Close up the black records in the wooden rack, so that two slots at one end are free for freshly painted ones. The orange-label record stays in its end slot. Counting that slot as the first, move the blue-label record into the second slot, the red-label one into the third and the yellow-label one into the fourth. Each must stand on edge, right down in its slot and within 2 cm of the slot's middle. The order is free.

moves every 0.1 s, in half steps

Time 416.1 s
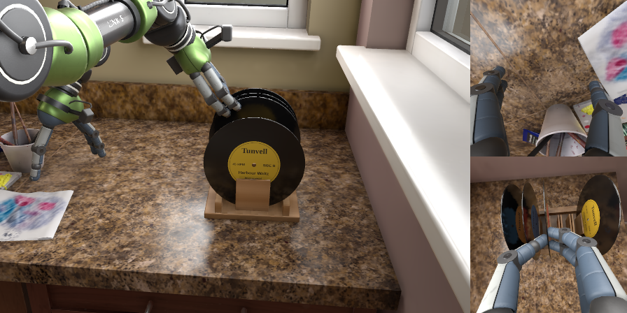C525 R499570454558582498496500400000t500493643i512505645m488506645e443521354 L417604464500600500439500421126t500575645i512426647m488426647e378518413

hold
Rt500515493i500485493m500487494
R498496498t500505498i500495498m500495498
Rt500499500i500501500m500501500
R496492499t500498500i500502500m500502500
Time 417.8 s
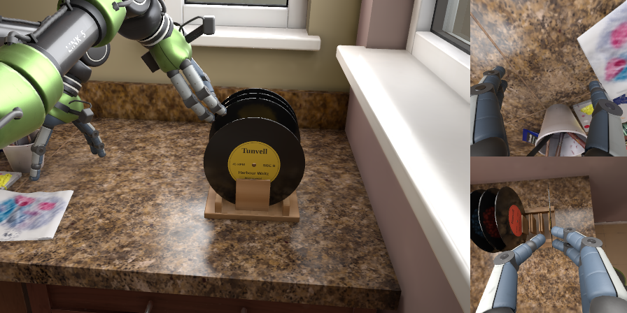C525 R493563430558582498496501400009t500486645i512513647m488513646e437536332 L417604463500600500439500421126t500575645i512426647m488426647e379518413

hold
hold
hold
R507508496
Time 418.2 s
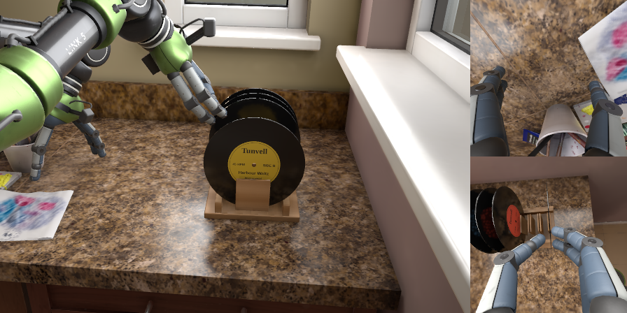C525 R493563430558582498496500400010t500486645i512513647m488513646e437536332 L417604464500600500439500421126t500575645i512426647m488426647e378518413

R513518495500502500500
R520526496
R518528496
R516524497
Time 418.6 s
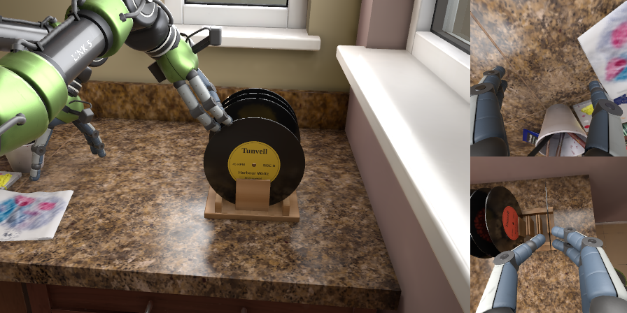C525 R496567429557582497495500400010t500486645i512513647m488513646e437536332 L417604463500600500439500421126t500575645i512426647m488426647e379518413

R513520495
hold
hold
R500500498
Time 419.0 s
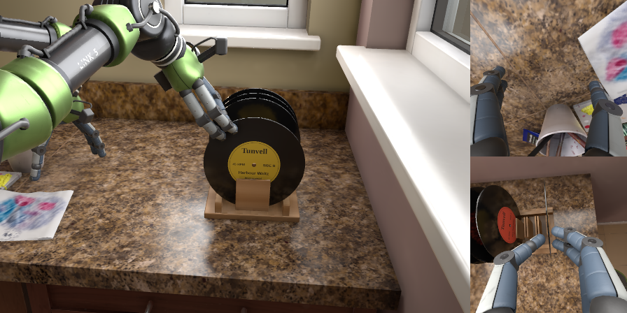C525 R498570429557582497495500400010t500486645i512513647m488513646e438536331 L417604464500600500439500421126t500575645i512426647m488426647e378518413

hold
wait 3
Rt500504500i500495500m500495500
hold
Rt500504500i500495500m500495500
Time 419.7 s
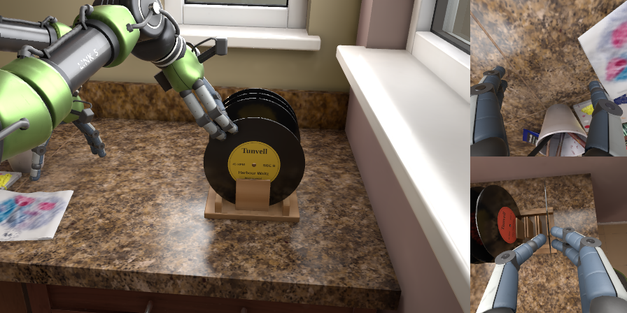C525 R498570429558582497495500400004t500489645i512510647m488510647e438536331 L417604464500600500439500421126t500575645i512426647m488426647e378518413

Rt500504500i500494500m500495500
Rt500504500i500495500m500495500
Rt500499500i500499500m500499500
Rt500509495i500493496m500493496
Rt500518489i500486492m500486492
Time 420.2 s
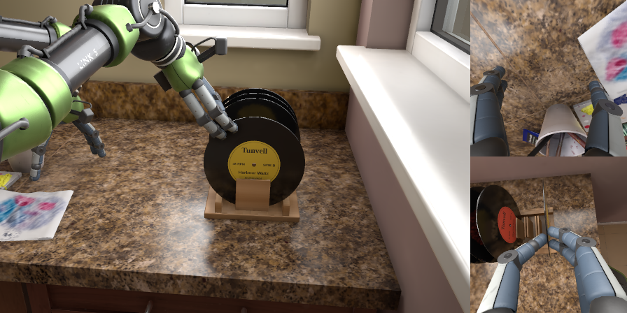C525 R498570429558582497495500400000t500491645i512506647m488506647e438536331 L417604463500600500439500421126t500575645i512426647m488426647e378518413

Rt500525485i500481489m500481489
Rt500523486i500482490m500482490
R496488499496502501500t500522487
R492468500490508500500m500483491
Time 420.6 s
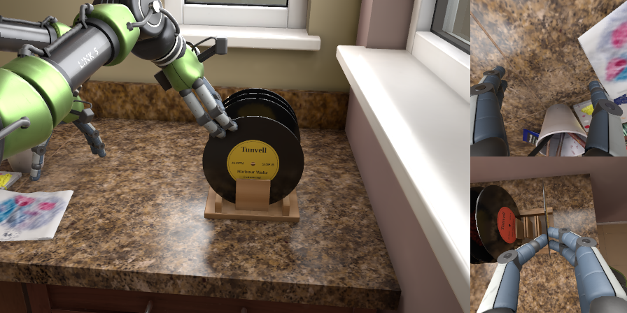C525 R497569429557582496494499400000t500493644i512505646m488505646e438536332 L417604463500600500439500421126t500575645i512426647m488426647e378518413

R486446503482512502500
R483430505478516500500
R481420506480514500500
R479418506
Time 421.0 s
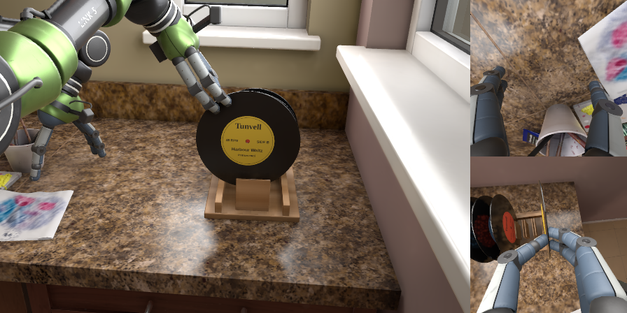C525 R495557430556581481486487402000t500493643i512505646m488505646e439531341 L417604464500600500439500421126t500575645i512426647m488426647e378518413

R482428514496502501500
R490446531
R498466553504498499500
R507488574
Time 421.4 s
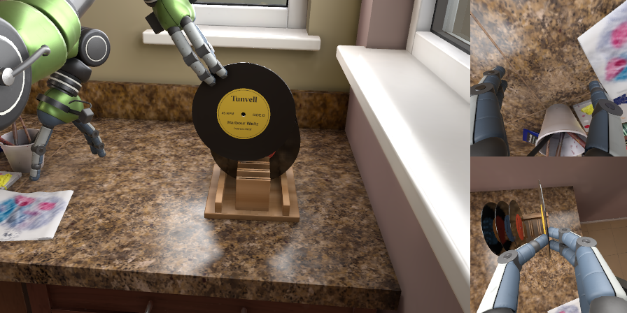C525 R493549437556581481486487402000t500493643i512505646m488505646e439526348 L417604463500600500439500421126t500575645i512426647m488426647e378518413

R511506575502500500500
R511520557
R508520531
R506512511
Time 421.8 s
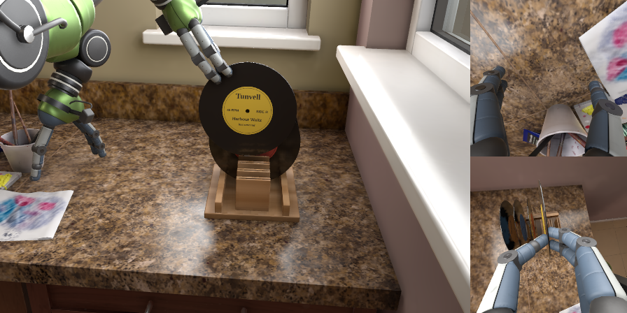C525 R495552447556581481486487402000t500493643i512505646m488505646e441519356 L417605464500600500439500421126t500575645i512426647m488426647e378518413

hold
hold
hold
R499500496
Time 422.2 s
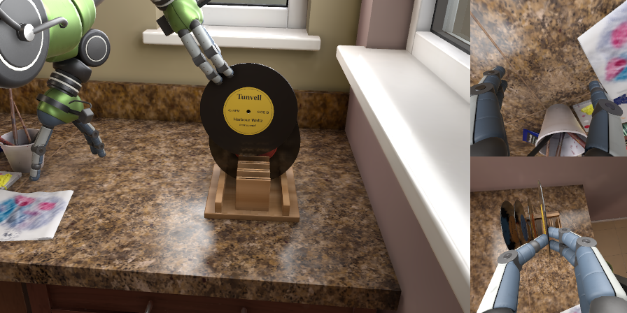C525 R496552447556581482486487402000t500493643i512505646m488505646e441519356 L417604463500600500439500421126t500575645i512426647m488426647e378518413

R499502496
R501506496
R503508493
R505510493t500521488m500482490
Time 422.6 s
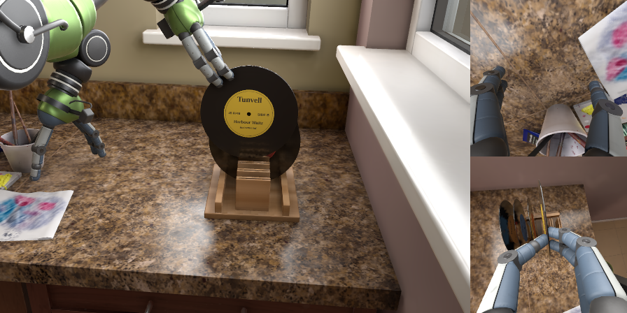C525 R496553447556581482486487402000t500493643i512505646m488505646e441519356 L417604464500600500439500421126t500575645i512426647m488426647e378518413

R505512495
R503512495
R501512496
R499512496
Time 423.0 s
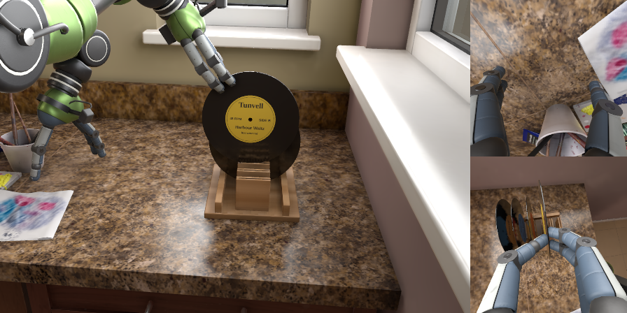C525 R497556446556581482486487402000t500493643i512505646m488505646e441520356 L417604464500600500439500421126t500575645i512426647m488426647e378518413

R500510498
R500506498
hold
hold
R499502496
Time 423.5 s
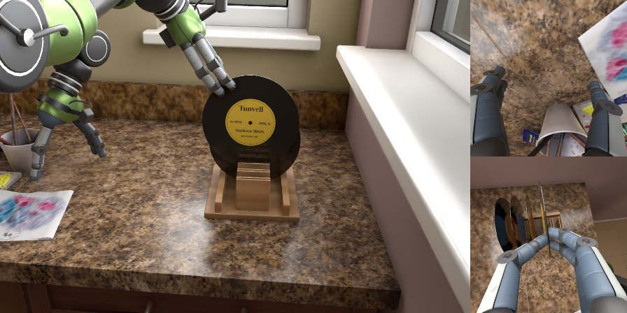C525 R497557446556581482486487402000t500493643i512505646m488505646e441520355 L417604464500600500439500421126t500575645i512426647m488426647e378518413

R501518496506496501500
R505536493510490500500
R509552492516488499500
R511556492518486498500
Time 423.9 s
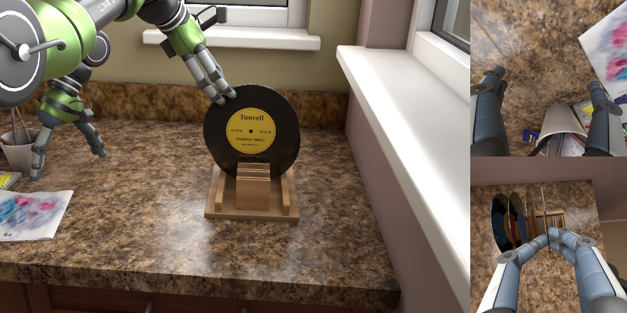C525 R497561446556582486489491401000t500493643i512505646m488505646e441523352 L417604464500600500439500421126t500575645i512426647m488426647e378518413

R509548492516490499500
R507536493512492500500
hold
hold
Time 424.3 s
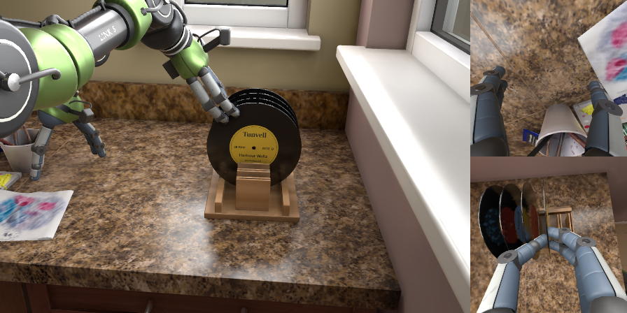C525 R499570445557582497495500400000t500493644i512505646m488505646e441527346 L417604463500600500439500421126t500575645i512426647m488426647e378518413

R500500498
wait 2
Rt500511495i500490496m500490496
R498496498t500501500i500499500m500499500
Rt500499500i500501500m500501500
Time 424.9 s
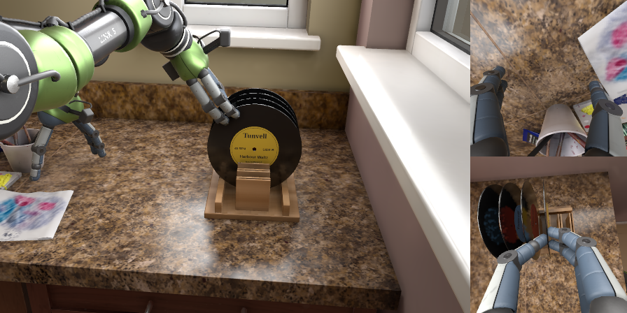C525 R499570446557582498496500400000t500491644i512506646m488506646e441527346 L417604464500600500439500421126t500575645i512426647m488426647e378518413

R496492499t500498500i500503500m500503500
R487482498t500497499i500504499m500504499
R477466496t500492500i500510500m500510500
R463446497498502500500t500485500i500515500m500515500
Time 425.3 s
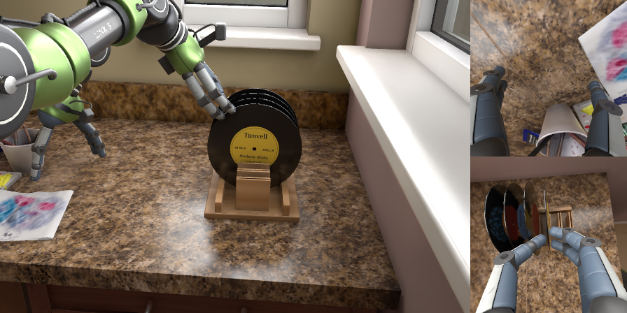C525 R496567446557582498496500400010t500486644i512512646m488512646e440527346 L417604464500600500439500421126t500575645i512426647m488426647e378518413

R453430497494504499500t500488501m500513501
R447422500492506500500t500492501
R445424501490506500500
R455438499492506502500m500502500
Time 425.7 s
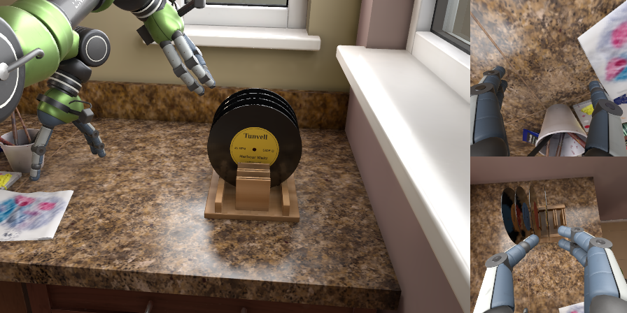C525 R487554446557582492493495400030t500476645i512523646m488523646e437526349 L417604464500600500439500421126t500575645i512426647m488426647e378518413

R467452498494506501500i500501500
R483472497496504501500
R493486497
hold
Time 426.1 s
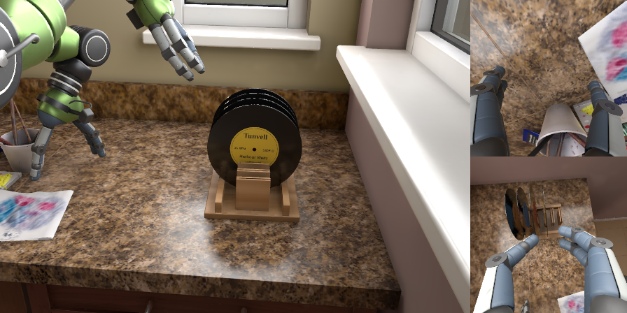C525 R484549446557582489491493401031t500476645i512524646m488524646e436524352 L417604464500600500439500421126t500575645i512426647m488426647e378518413

hold
hold
hold
hold
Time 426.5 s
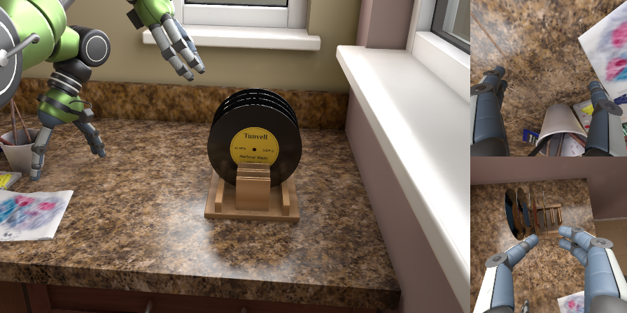C525 R484549446557582489491493401031t500476645i512524646m488524646e436524352 L417604464500600500439500421126t500575645i512426647m488426647e378518413

hold
hold
hold
hold
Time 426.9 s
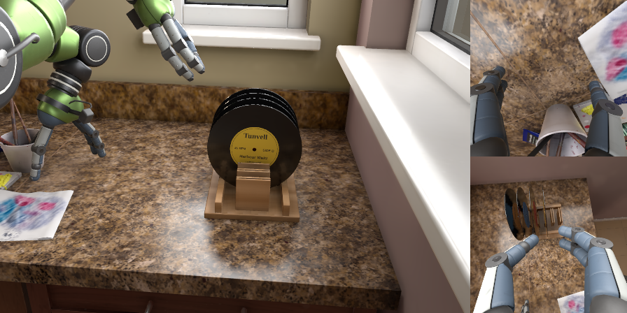C525 R484549446557582489491493401031t500476645i512524646m488524646e436524352 L417604464500600500439500421126t500575645i512426647m488426647e378518413

done
